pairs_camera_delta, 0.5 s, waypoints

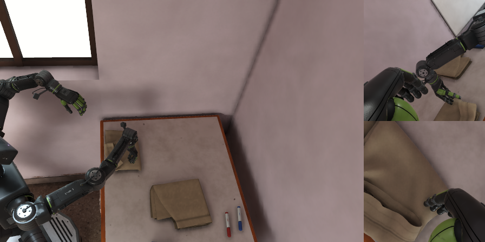R -340 209 1830, -65 65 38, 63 19 75, 95, tips 15 -8 124, 21 102 126, 4 102 125, -12 102 122, -28 100 105. L -540 -46 1628, 20 71 67, -91 -11 39, 55, tips 15 -12 125, 21 -81 126, 4 -82 125, -12 -82 122, -28 -84 109. Base. Camera 1673, 13 -63 -77

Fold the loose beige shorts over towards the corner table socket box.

R: position x=+0 y=+5 z=+5 rotation rx=+0.0 ry=-0.3 rz=+0.2 thumb thumb_x=+0 thumb_y=+0 thumb_z=+0 index index_x=+0 index_y=+0 index_z=+0 middle middle_x=+0 middle_y=+0 middle_z=+0 ring ring_x=+0 ring_y=+0 ring_z=+0 little little_x=+0 little_y=+1 little_z=-1 | L: position x=+0 y=+0 z=+0 rotation rx=+0.0 ry=-0.1 rz=+0.1 grip=-1 thumb thumb_x=+0 thumb_y=+1 thumb_z=+0 index index_x=+0 index_y=+0 index_z=+0 middle middle_x=+0 middle_y=+1 middle_z=+0 little little_x=+0 little_y=+0 little_z=+0 | base forward=+0 left=+0 turn_left=+0.0
